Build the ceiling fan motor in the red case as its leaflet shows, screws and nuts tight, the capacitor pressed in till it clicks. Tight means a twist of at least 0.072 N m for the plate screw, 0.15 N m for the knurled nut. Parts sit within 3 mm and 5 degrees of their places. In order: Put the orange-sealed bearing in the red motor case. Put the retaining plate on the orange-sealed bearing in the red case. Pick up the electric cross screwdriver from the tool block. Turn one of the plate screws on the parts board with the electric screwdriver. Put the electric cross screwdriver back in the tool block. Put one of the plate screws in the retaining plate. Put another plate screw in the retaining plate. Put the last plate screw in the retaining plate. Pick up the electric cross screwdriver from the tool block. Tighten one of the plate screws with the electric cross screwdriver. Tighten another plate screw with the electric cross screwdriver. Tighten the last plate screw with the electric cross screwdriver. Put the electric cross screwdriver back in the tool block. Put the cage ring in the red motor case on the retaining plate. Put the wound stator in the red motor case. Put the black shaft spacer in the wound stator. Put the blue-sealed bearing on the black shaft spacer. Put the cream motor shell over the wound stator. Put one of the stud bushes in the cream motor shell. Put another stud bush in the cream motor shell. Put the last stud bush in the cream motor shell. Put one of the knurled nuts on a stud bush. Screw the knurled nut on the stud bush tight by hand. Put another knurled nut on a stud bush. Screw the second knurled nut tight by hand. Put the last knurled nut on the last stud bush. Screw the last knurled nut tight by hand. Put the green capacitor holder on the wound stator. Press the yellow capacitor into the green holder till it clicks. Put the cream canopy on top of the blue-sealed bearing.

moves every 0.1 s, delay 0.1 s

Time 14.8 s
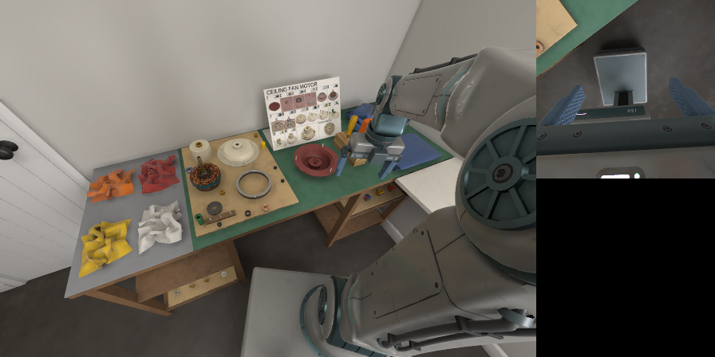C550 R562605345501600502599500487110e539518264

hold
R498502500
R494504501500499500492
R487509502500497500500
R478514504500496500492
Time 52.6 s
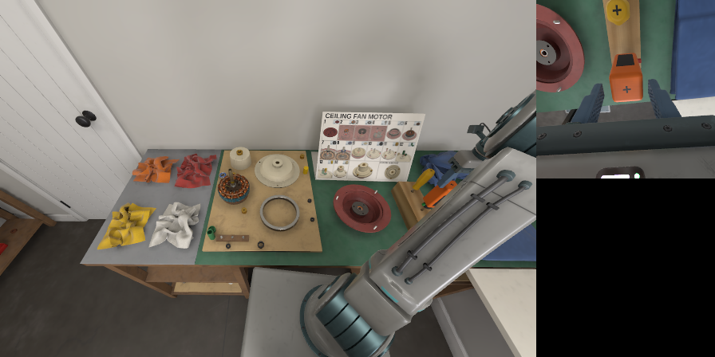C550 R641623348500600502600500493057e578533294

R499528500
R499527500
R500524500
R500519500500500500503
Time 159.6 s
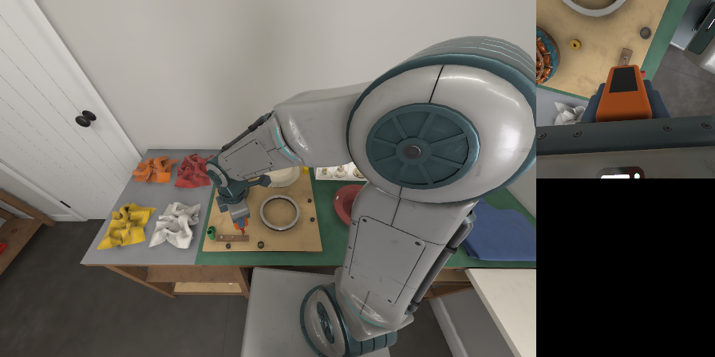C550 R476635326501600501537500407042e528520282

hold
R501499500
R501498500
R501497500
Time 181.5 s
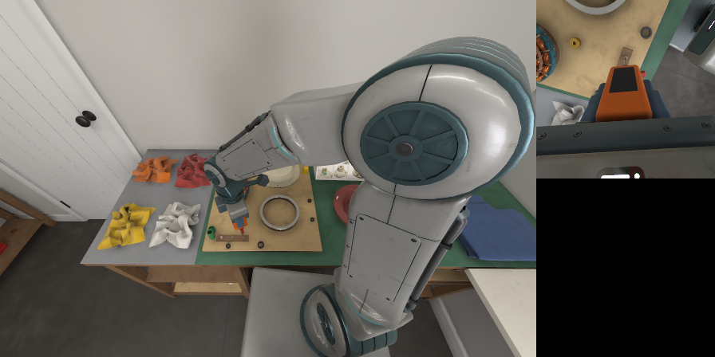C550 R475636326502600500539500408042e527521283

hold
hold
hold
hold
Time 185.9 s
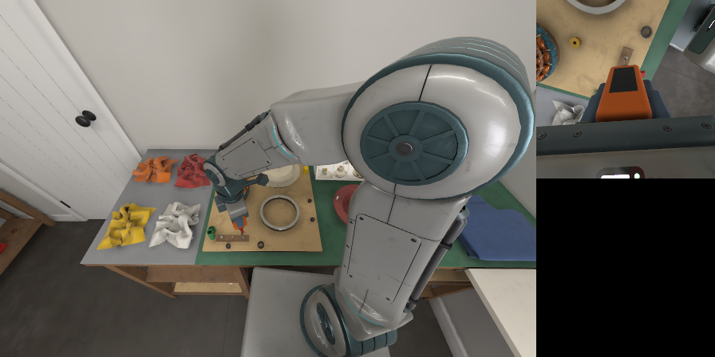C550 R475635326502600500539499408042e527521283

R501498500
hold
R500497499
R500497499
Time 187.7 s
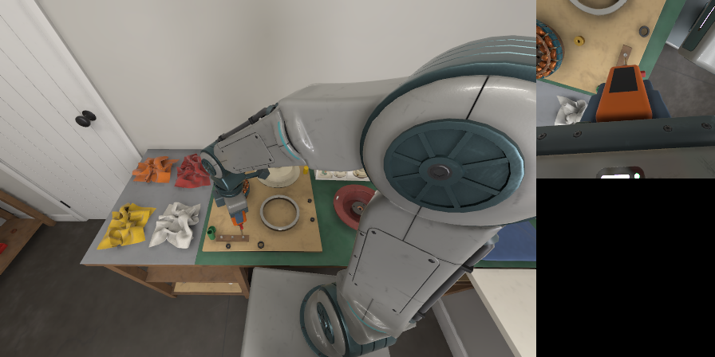C550 R475626325502600500539499408042e529519278

R526467506500499500500
R537479508500495500500
R544491510500491500500
R547496512500489500500
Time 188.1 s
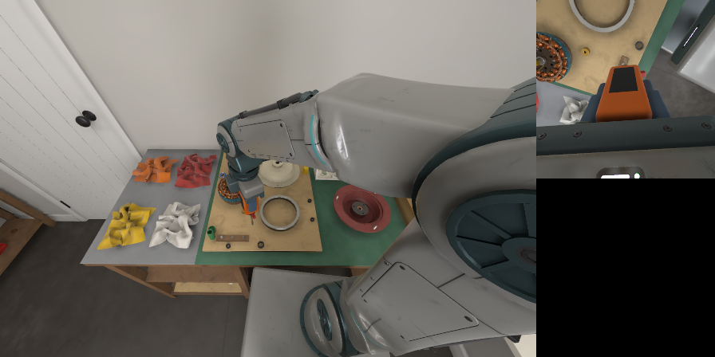C550 R487615328502600501544500410042e532518265

R547495512500489500500
R545495512500489499500
R544495511500488499500
R544496512500488499500
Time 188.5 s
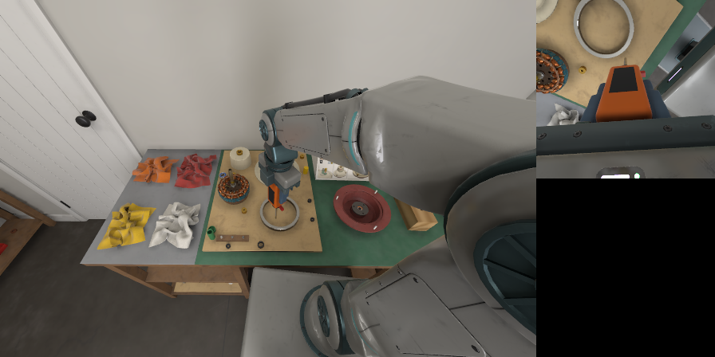C550 R506614333501600501558500418042e534518259

R546496512500489500500
R547496512500489500500
R545495512500489499500
R546495511500489499500
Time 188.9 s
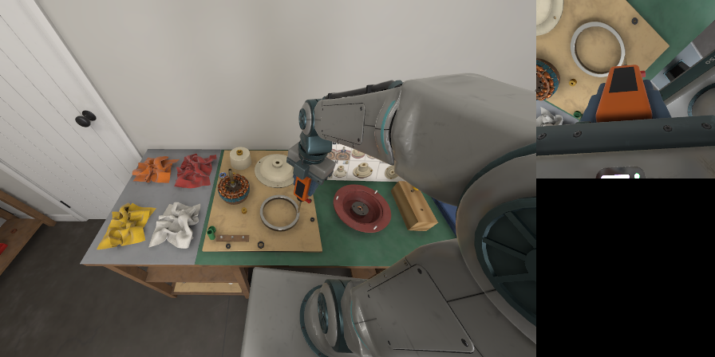C550 R526612338501600501571500429042e536518258

R547496511500489500500
R548496511500489500500
R546497511500489499500
R546499509500489499500
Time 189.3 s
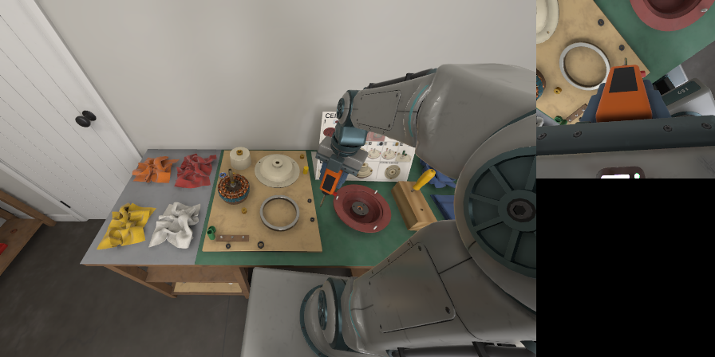C550 R545611343501600501581500442042e537518261

R546500506501489499500
R549499504501489500500
R549498505500489500500
R548498503500489500500
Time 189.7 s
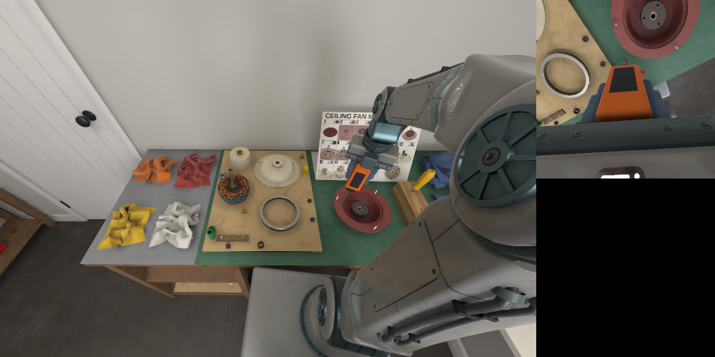C550 R565611346501600502590500456042e540518267

R546498502500489499500
R546498500500489499500
R547500501500489499500
R548501502500489500500
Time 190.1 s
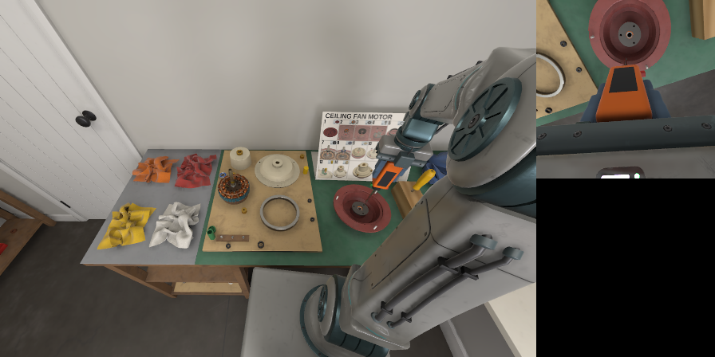C550 R585611347501600502596500471042e544519274

R548500502500488500500
R547498502500489500500
R545497502500490499500
R545498501500493499500
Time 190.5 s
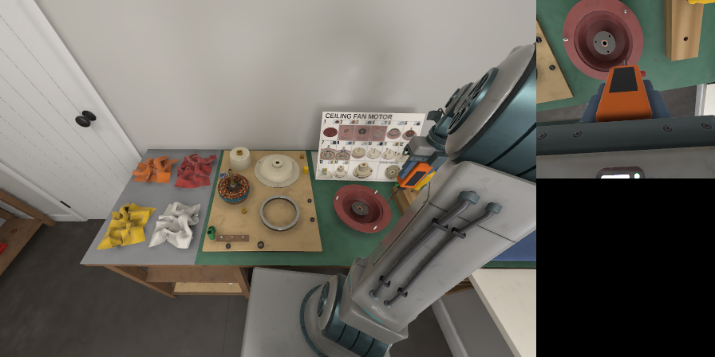C550 R605611347500600501599500487042e550521283

R545499500501496499500
R546500501501498500500
R546500502
R546503502
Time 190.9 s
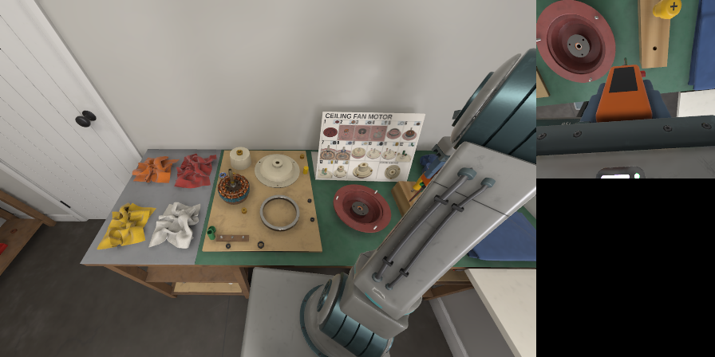C550 R625611348500600502600500493042e559525292

R543508500
R531517499
R518524499
R507522500
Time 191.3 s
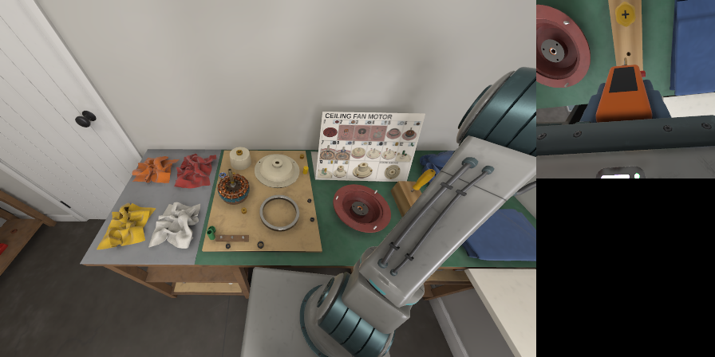C550 R640616348500600502600500493042e570531299

R501514500
R499506500
hold
hold
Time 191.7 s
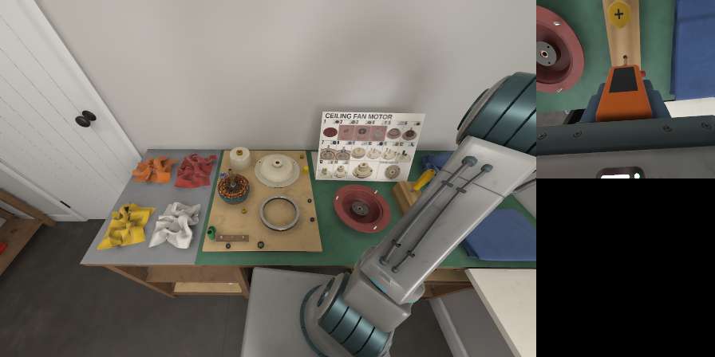C550 R641622348500600502600500493042e573533301

hold
R500502500
R500505500
R499511499
R499515499
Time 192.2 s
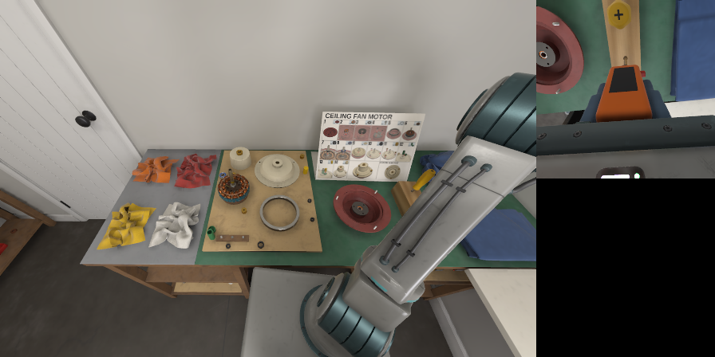C550 R641624348500600502600500493042e573534301

R499520499
R500523500
R500523500
R500520501
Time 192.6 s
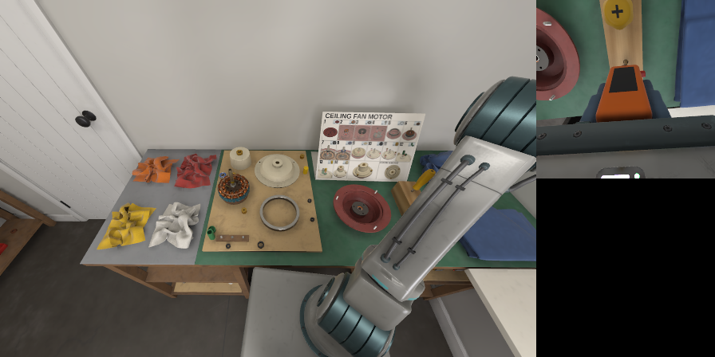C550 R641633348500600502600500493042e575536303

R500513500
R500507500
R500502499
hold
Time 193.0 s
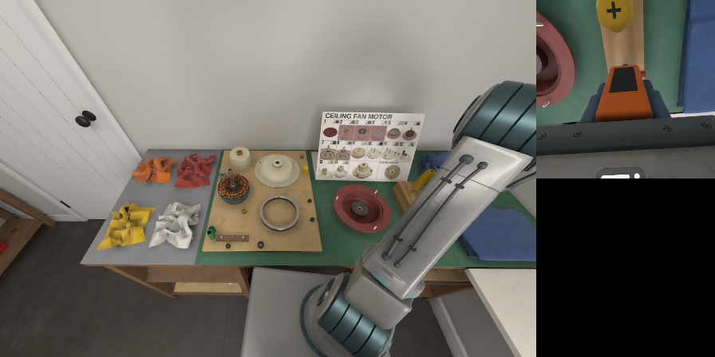C550 R641639348500600502600500493042e577538305

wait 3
R501499500
R501500500
R500502500
R500502500
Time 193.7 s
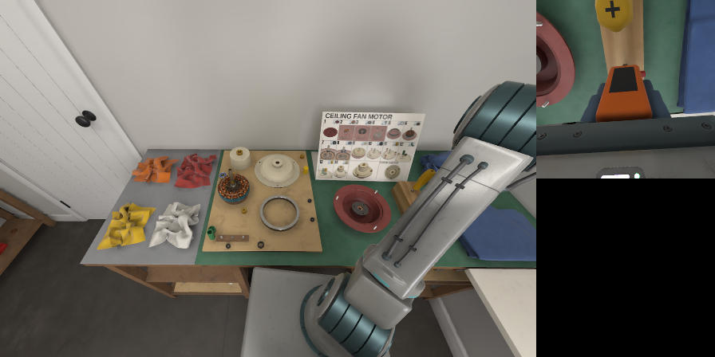C550 R641639348500600502600500493042e577538305

R500502500
hold
R500501499
hold
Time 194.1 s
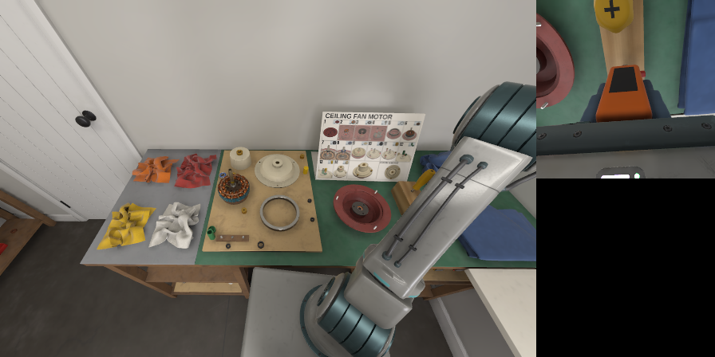C550 R641640348500600502600500493042e578538305

R500499500
hold
hold
hold
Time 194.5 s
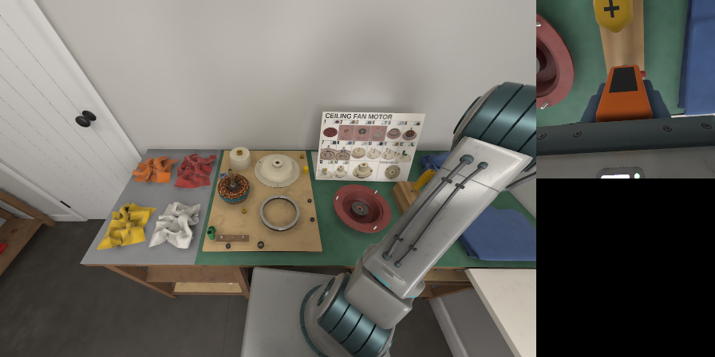C550 R641640348500600502600500493042e578538305

hold
hold
R500500500500500500514
hold
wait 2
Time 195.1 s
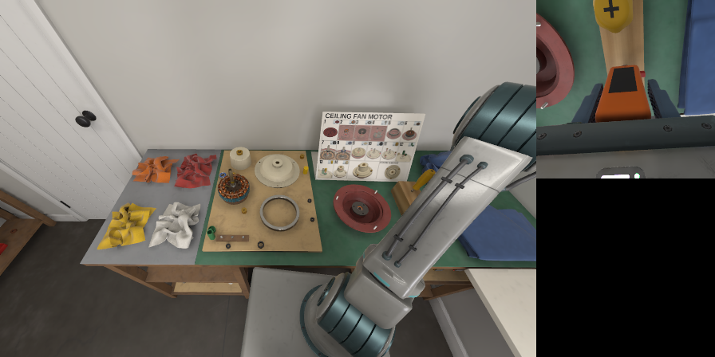C550 R641640348500600502600500493056e578538305

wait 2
R500495500
R500488500
R500477499
R500468498
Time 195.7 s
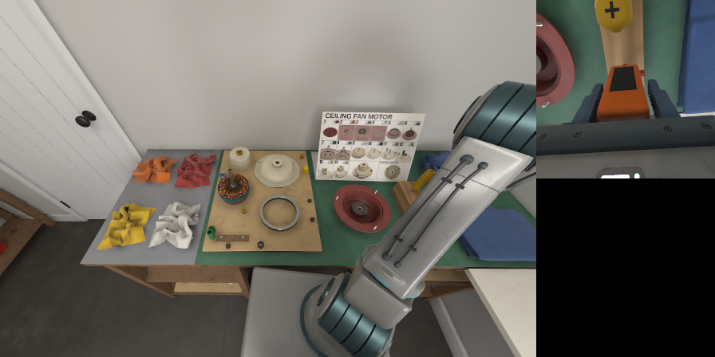C550 R641638348500600502600500493056e577538305

R501460499
R500456500
R493456500
R484460499
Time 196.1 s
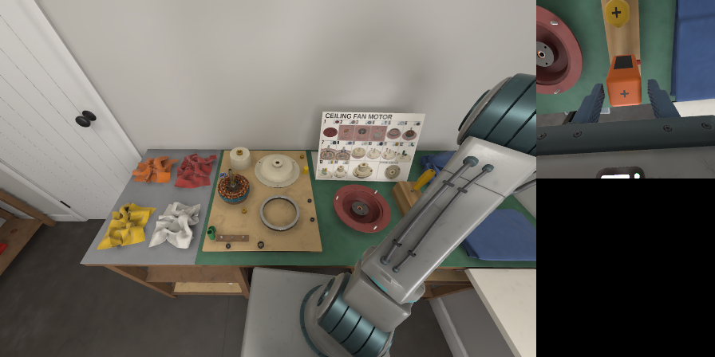C550 R642622348500600502600500493056e573533300

R470476499
R459493500
R454505500
R453509499
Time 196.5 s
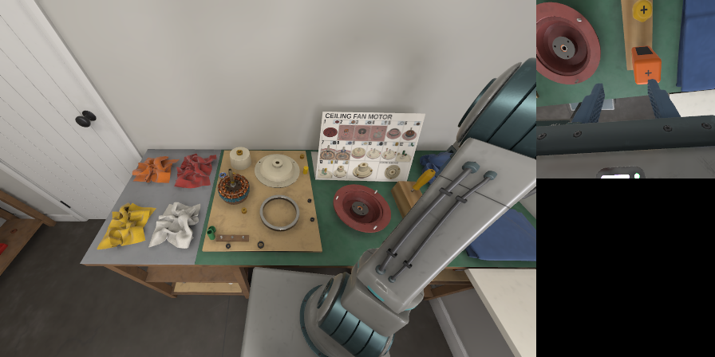C550 R630611347500600502600500493056e564527294

R453511498
R454511498500499500503
R454511497
R454510497500500500493
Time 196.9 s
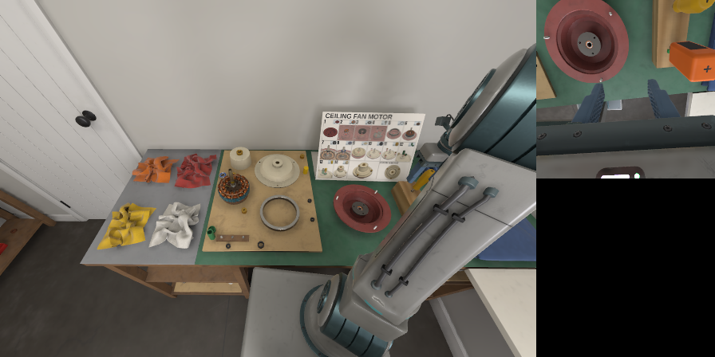C550 R610616347501600502600499494057e554523287

R454509498
R454509500499499501496
R454511502
R453513502500500500497
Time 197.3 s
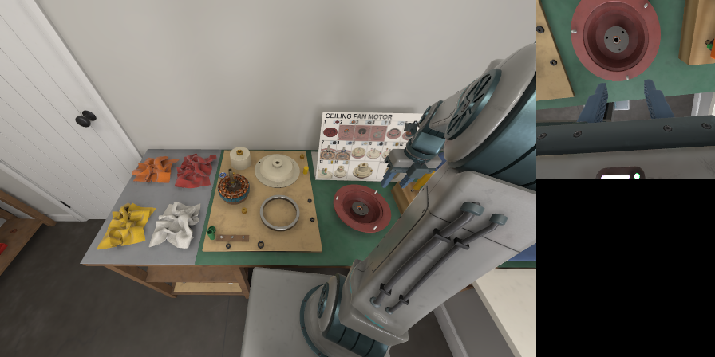C550 R591620346501600502600499494047e548520281

R452513502
R452512501500499500497
R453513499
R454513496500500501496
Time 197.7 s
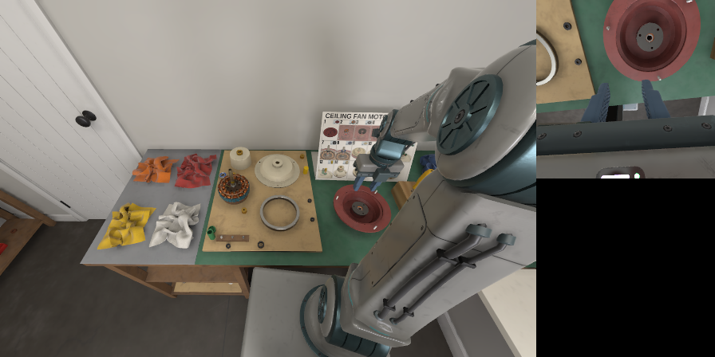C550 R570625347501600502600499495041e543519277

R455512495500500501500
R455511495500499501497
R454511494
R454512491500500500497
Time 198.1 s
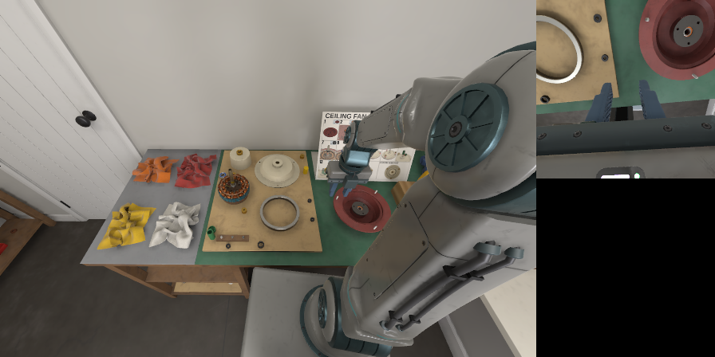C550 R551631345501600502600499495034e540519275

R454513489500500500500
R455515488500500501497
R455515489500499501500
R455515490500499500497
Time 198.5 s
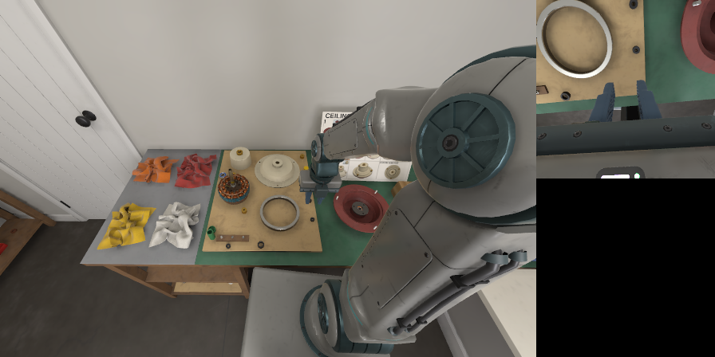C550 R531636341501600502600499495028e537519275

R456514491
R457514492500500501497
R457513491
R456513490
